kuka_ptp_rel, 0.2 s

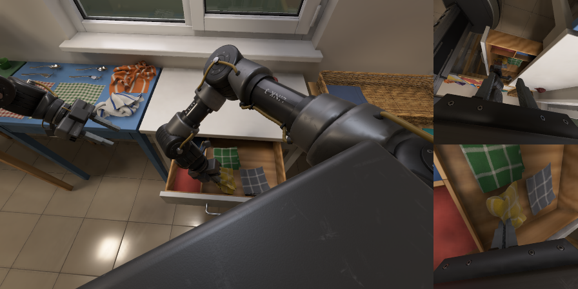R joints 82 -2 -128 97 -73 6 37, 350 -144 733, -27 -37 -89, -42 -79 45, 3. L joints 99 29 -116 82 -43 50 38, 541 123 958, -34 -62 -71, 87 -49 0, 46. Torso joints 720. Base. Head -26 57. Camera 113 -30 1402, 49 -24 -84, -44 -90 0

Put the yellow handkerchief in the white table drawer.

R: PTP_REL {A1 -0.03, A2 -0.06, A3 -0.03, A4 -0.22, A5 0.01, A6 0.06, A7 -0.14}
R: GRIP(3.2)
L: PTP_REL {A1 -0.01, A2 0.00, A3 -0.02, A4 -0.05, A5 0.00, A6 0.05, A7 -0.04}
